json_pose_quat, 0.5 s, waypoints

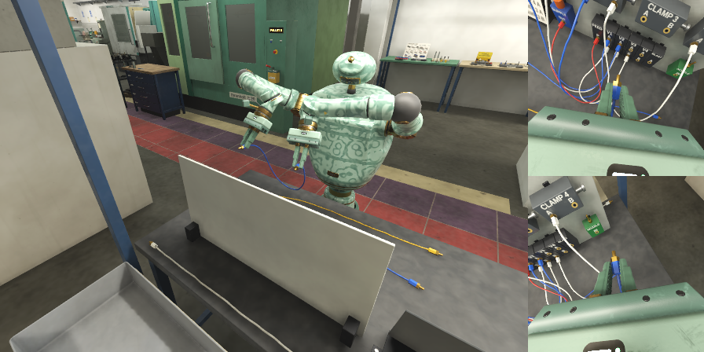R 530 -232 281, 62 -17 -76, -26 -96 0, 15. L 536 12 270, 63 15 -76, 23 -97 -1, 13. Base. Camera 1230 395 701, -68 -52 -52, -60 80 -1
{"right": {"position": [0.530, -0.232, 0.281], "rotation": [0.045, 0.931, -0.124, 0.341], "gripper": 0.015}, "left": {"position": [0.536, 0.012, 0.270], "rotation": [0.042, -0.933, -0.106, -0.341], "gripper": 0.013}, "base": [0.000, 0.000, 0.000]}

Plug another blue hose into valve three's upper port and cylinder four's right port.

{"right": {"position": [0.533, -0.231, 0.279], "rotation": [0.044, 0.931, -0.120, 0.341], "gripper": 0.000}, "left": {"position": [0.539, 0.012, 0.266], "rotation": [0.041, -0.934, -0.102, -0.340], "gripper": 0.006}}
